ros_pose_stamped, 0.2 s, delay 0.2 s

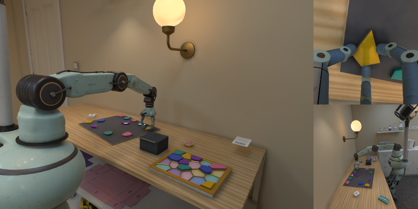R 701 67 24, 0 -1 -100, 42 91 -1, 39, tips 0 -26 146, 24 14 146, -24 15 146. Base. Camera -320 -722 493, 79 57 -23, 59 -81 2
pose: {position: {x: 0.7008, y: 0.0670, z: 0.0239}, orientation: {x: 0.213, y: 0.977, z: -0.003, w: 0.003}}
gripper: {position: 0.0391}
thumb: {thumb_x: 0.0000, thumb_y: -0.0265, thumb_z: 0.1464}
index: {index_x: 0.0241, index_y: 0.0143, index_z: 0.1460}
middle: {middle_x: -0.0241, middle_y: 0.0146, middle_z: 0.1465}
base: {forward: 0.0000, left: 0.0000, turn_left: 0.000}

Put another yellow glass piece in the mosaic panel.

pose: {position: {x: 0.6966, y: 0.0571, z: 0.0655}, orientation: {x: 0.234, y: 0.972, z: -0.003, w: 0.002}}
gripper: {position: 0.0244}
thumb: {thumb_x: 0.0000, thumb_y: -0.0200, thumb_z: 0.1441}
index: {index_x: 0.0173, index_y: 0.0103, index_z: 0.1434}
middle: {middle_x: -0.0168, middle_y: 0.0089, middle_z: 0.1435}
base: {forward: 0.0000, left: 0.0002, turn_left: 0.000}
